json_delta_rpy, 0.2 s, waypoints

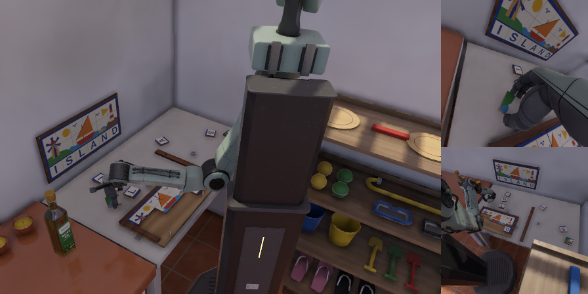R 109 572 72, 0 0 -100, 90 43 -1, 51, tips 20 20 148, 31 90 150, 8 91 150, -14 51 68. Base. Camera -954 224 1145, 81 -6 -59, -1 -100 8

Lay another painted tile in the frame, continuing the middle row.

{"arm": {"position": {"x": -4.1, "y": -17.2, "z": 6.8}, "rotation": {"roll": 0.0, "pitch": 0.0, "yaw": 12.5}, "grip": 0.32, "thumb": {"thumb_x": 0.8, "thumb_y": 12.5, "thumb_z": -1.8}, "index": {"index_x": -0.6, "index_y": -6.6, "index_z": -0.8}, "middle": {"middle_x": -0.2, "middle_y": -6.6, "middle_z": -1.4}, "ring": {"ring_x": 0.0, "ring_y": 0.1, "ring_z": -0.4}}, "base": {"forward": 0.1, "left": 0.0, "turn_left": 0.0}}
